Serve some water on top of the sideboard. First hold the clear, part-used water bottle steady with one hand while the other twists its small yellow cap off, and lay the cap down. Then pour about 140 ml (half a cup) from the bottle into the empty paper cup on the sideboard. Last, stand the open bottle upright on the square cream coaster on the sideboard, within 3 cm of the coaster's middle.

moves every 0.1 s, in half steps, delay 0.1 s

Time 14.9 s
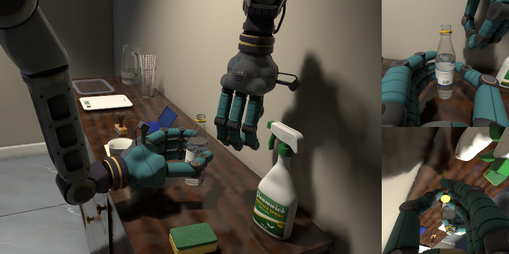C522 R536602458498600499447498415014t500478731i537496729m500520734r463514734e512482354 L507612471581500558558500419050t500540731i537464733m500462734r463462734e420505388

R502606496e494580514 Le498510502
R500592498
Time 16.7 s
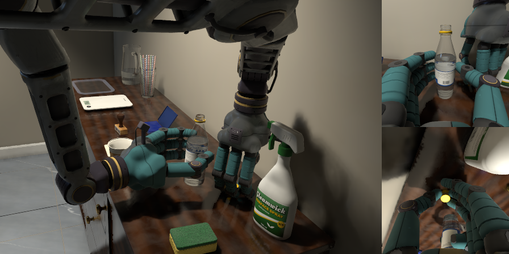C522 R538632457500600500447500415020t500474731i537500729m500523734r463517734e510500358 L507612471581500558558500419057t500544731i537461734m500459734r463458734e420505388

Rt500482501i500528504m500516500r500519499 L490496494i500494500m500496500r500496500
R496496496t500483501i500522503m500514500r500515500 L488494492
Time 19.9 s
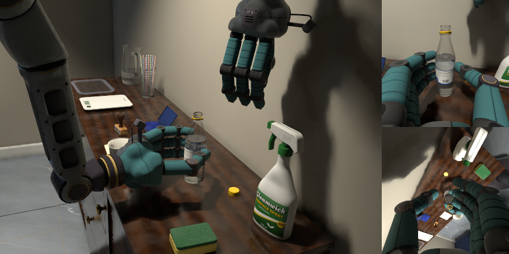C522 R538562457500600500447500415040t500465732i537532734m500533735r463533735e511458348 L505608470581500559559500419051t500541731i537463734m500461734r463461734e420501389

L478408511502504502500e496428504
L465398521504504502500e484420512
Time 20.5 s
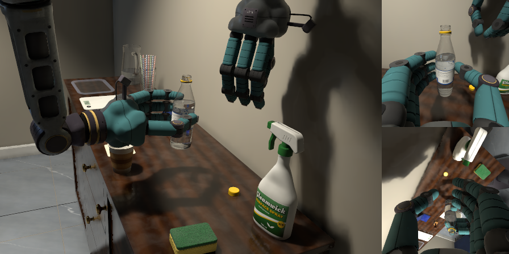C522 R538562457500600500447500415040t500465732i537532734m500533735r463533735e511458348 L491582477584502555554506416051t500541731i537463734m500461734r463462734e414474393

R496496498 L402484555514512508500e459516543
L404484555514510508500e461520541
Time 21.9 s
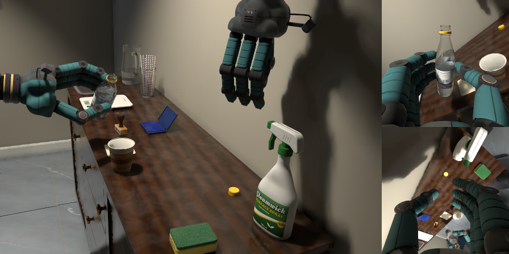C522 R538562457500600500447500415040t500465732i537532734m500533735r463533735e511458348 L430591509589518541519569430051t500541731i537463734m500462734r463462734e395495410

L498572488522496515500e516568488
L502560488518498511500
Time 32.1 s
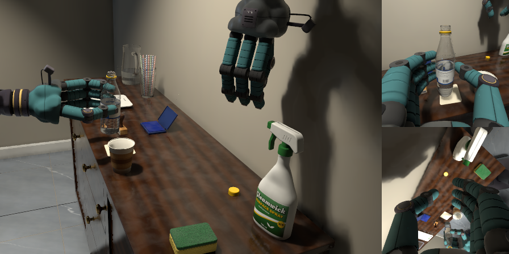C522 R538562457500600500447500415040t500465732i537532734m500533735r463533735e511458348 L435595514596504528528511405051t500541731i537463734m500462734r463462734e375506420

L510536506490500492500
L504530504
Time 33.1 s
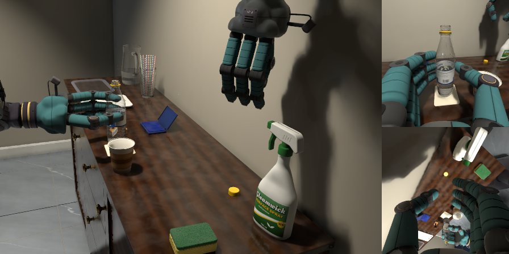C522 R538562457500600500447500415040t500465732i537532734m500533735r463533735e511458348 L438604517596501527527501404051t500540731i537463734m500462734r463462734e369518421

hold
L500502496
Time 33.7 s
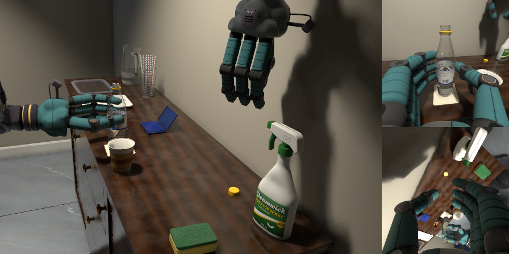C522 R538562457500600500447500415040t500465732i537532734m500533735r463533735e511458348 L439606516596501527527500404051t500540731i537463734m500462734r463462734e368521420

L498512498e496532492
L498508498
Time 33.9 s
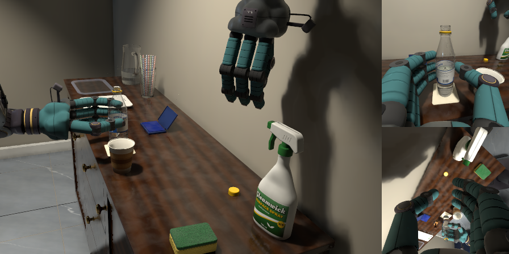C522 R538562457500600500447500415040t500465732i537532734m500533735r463533735e511458348 L440609516596501526526500404051t500540731i537463734m500462734r463462734e367524420

L500506496
hold
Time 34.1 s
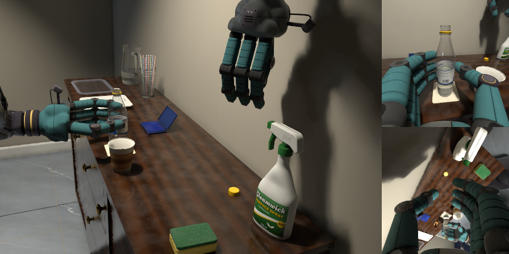C522 R538562457500600500447500415040t500465732i537532734m500533735r463533735e511458348 L440611516596501526526500404051t500540731i537463734m500462734r463462734e367527419

L496498498500498500500
hold
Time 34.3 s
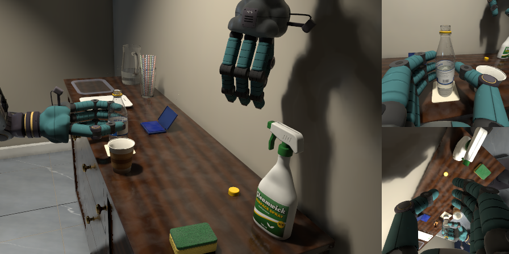C522 R538562457500600500447500415040t500465732i537532734m500533735r463533735e511458348 L440611516596501527527500404051t500540731i537463734m500462734r463462734e367527419

hold
Lt500483495i500508498m500509498r500509498
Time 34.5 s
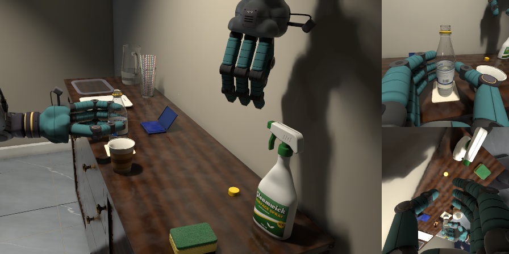C522 R538562457500600500447500415040t500465732i537532734m500533735r463533735e511458348 L440611516596501527527500404051t500540731i537463734m500462734r463462734e367526419

L496496498t500494499i500503500m500503500r500503500
Lt500501500i500499500m500499500r500499500
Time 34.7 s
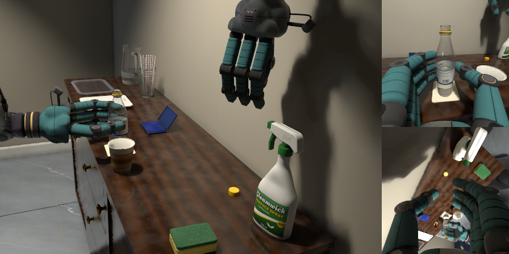C522 R538562457500600500447500415040t500465732i537532734m500533735r463533735e511458348 L440611516596501527527500404051t500541731i537463734m500462734r463462734e367526419

L496496496t500501500i500499500m500499500r500499500
Lt500501500i500498500m500498500r500498500
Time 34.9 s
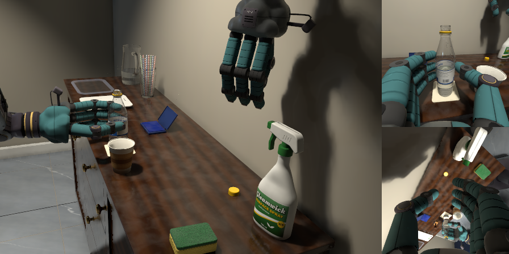C522 R538562457500600500447500415040t500465732i537532734m500533735r463533735e511458348 L439611516596501527527500404054t500543732i537462734m500460735r463460735e367526419

Lt500501500i500498500m500498500r500498500
Lt500505500i500494500m500495500r500495500
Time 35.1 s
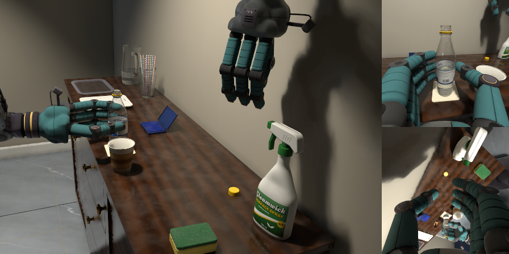C522 R538562457500600500447500415040t500465732i537532734m500533735r463533735e511458348 L439611516596501527527500404057t500544732i537461734m500459735r463459735e367526419

L494496498t500512500i500486500m500488500r500488500
L478496493t500519499i500482500m500483500r500483499
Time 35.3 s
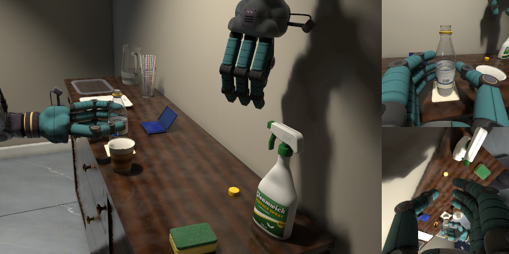C522 R538562457500600500447500415040t500465732i537532734m500533735r463533735e511458348 L439611516596501527527500404059t500545732i537459734m500457735r463457735e367526419

L460494487t500519500i500481500m500482500r500483499
L441490484t500513500i500488500m500489500
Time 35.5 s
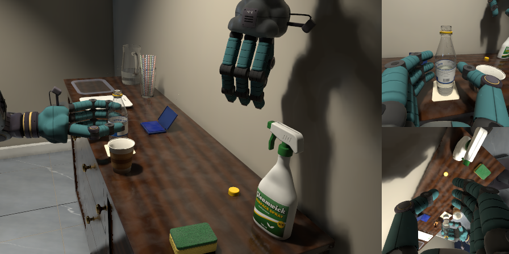C522 R538562457500600500447500415040t500465732i537532734m500533735r463533735e511458348 L436611515596501528528500404083t500557732i537446734m500445735r463445735e366524420

L427484480t500506500
L417476478r500498500
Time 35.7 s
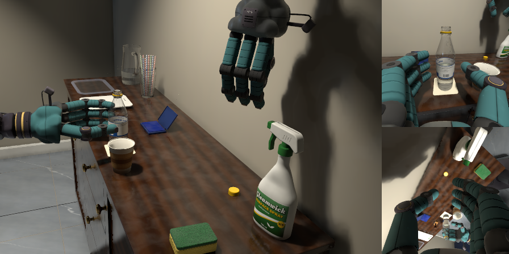C522 R538562457500600500447500415040t500465732i537532734m500533735r463533735e511458348 L432611514596501528528500404097t500564732i537439734m500439735r463439734e366523420

L415470476m500499500e474486511
L423464480
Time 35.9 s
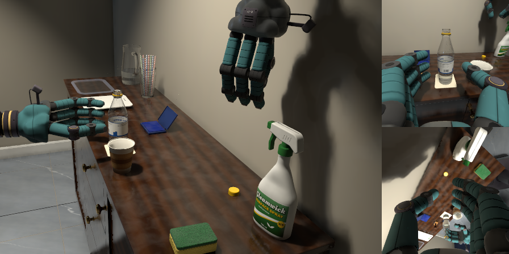C522 R538562457500600500447500415040t500465732i537532734m500533735r463533735e511459348 L423609512596501529529500404099t500566732i537438734m500438735r463438734e364519422

L439464484
L456470487
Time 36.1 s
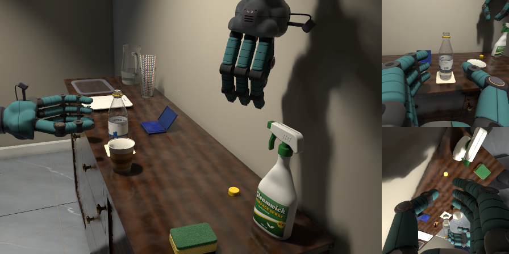C522 R538562457500600500447500415040t500465732i537532734m500533735r463533735e511458348 L415606509596502529529499404100t500566732i537437734m500438735r463437734e363515423

R498496498 L470476491
L486484494
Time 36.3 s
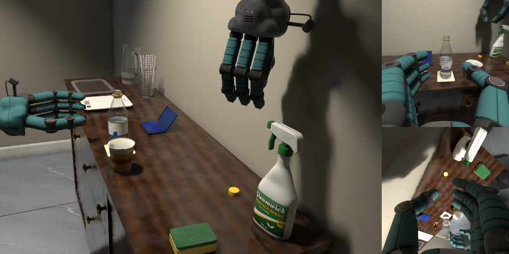C522 R537562457500600500447500415040t500465732i537532734m500533735r463533735e511458348 L409602508596502529529499404100t500566732i537437734m500437735r463437734e361512424

hold
hold
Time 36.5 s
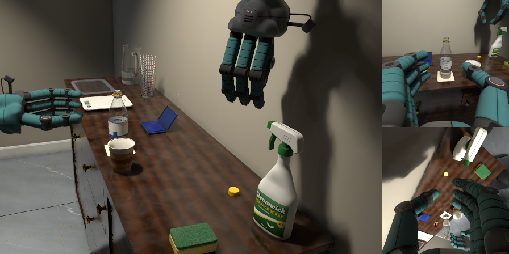C522 R537562457500600500447500415040t500465732i537532734m500533735r463533735e511458348 L408601507596501528528499404100t500566732i537437734m500437735r463437734e361511424

hold
L498496498
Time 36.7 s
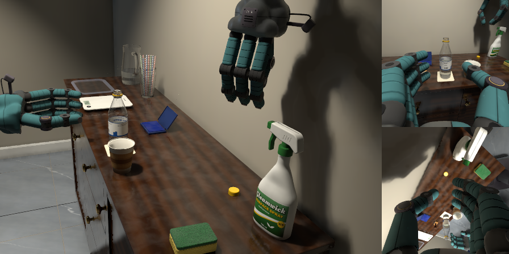C522 R537562457500600500447500415040t500465732i537532734m500533735r463533735e511458348 L408601507596501527527499404100t500566732i537437734m500437735r463437734e360512424

hold
hold
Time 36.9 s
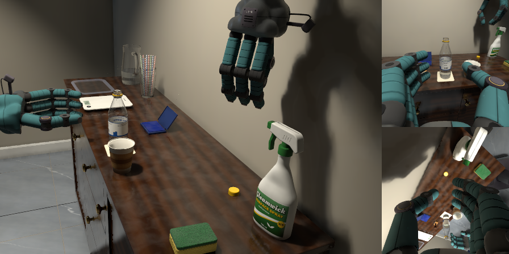C522 R537562457500600500447500415040t500465732i537532734m500533735r463533735e511458348 L408601507596501527527499404100t500566732i537437734m500437735r463437734e360512424

hold
hold
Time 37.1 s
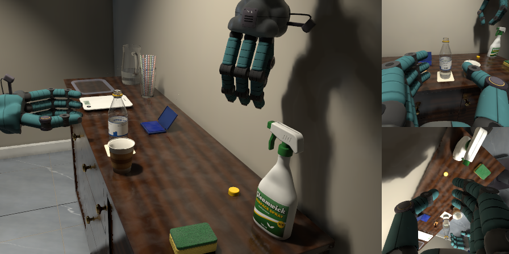C522 R538562457500600500447500415040t500465732i537532734m500533735r463533735e511458348 L408601507596501527527499404100t500566732i537437734m500437735r463437734e360512424

hold
hold
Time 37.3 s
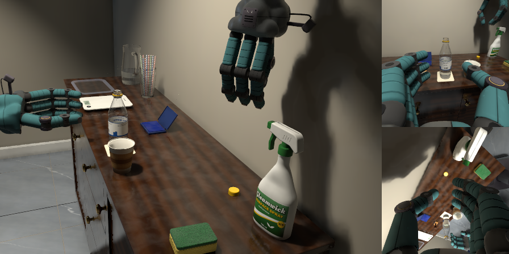C522 R538562457500600500447500415040t500465732i537532734m500533735r463533735e511458348 L408601507596501527527499404100t500566732i537437734m500437735r463437734e360512424

hold
hold
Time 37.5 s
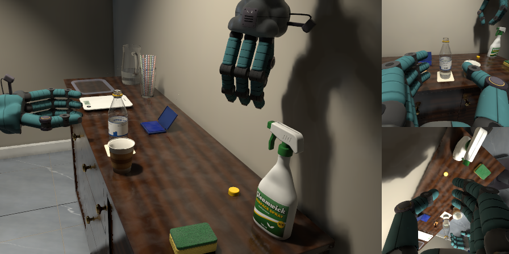C522 R538562457500600500447500415040t500465732i537532734m500533735r463533735e511458348 L408601507596501527527499404100t500566732i537437734m500437735r463437734e360512424

hold
hold
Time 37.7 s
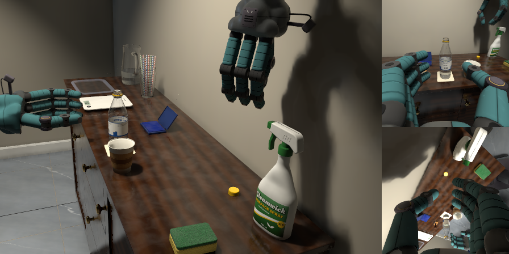C522 R538562457500600500447500415040t500465732i537532734m500533735r463533735e511458348 L408601507596501527527499404100t500566732i537437734m500437735r463437734e360512424

hold
hold
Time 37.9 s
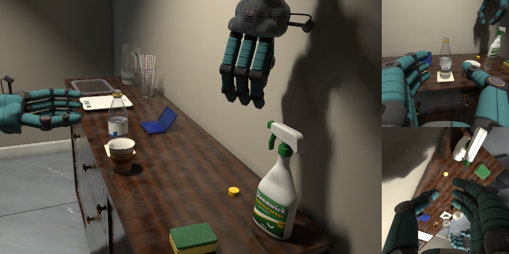C522 R538562457500600500447500415040t500465732i537532734m500533735r463533735e511458348 L408601507596501527527499404100t500566732i537437734m500437735r463437734e360512424

hold
hold
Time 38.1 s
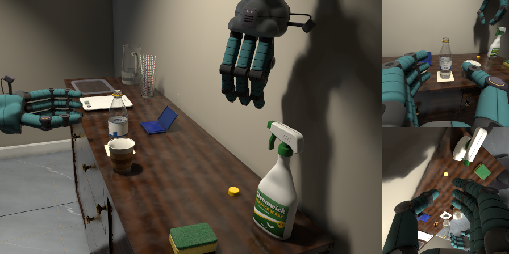C522 R538562457500600500447500415040t500465732i537532734m500533735r463533735e511458348 L408601507596501527527499404100t500566732i537437734m500437735r463437734e360512424

done
